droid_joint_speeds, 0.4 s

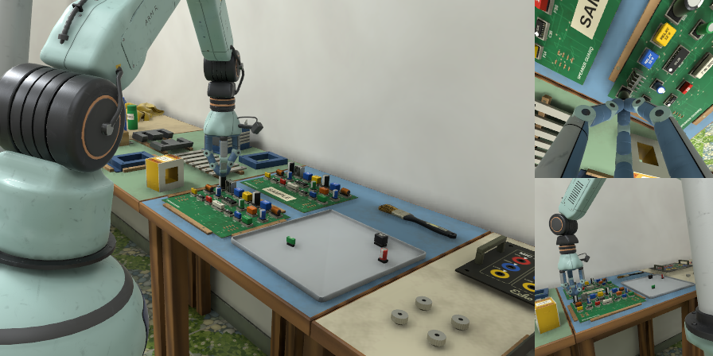R joints -45 37 92 -10 44 -137, 362 388 55, 1 0 -100, -99 -16 -1, 0, tips 0 -8 147, 7 4 148, -7 4 148. Torso joints 222. Base. Camera -108 -641 411, 48 82 -31, 87 -49 3

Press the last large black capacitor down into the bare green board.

[0.01, 0.08, -0.02, -0.01, -0.06, 0.00, 1.00, 0.000, 0.005, -0.004, -0.007, -0.006, -0.007, 0.007, -0.005, -0.007, -0.001, 0.000, 0.000, 0.000]
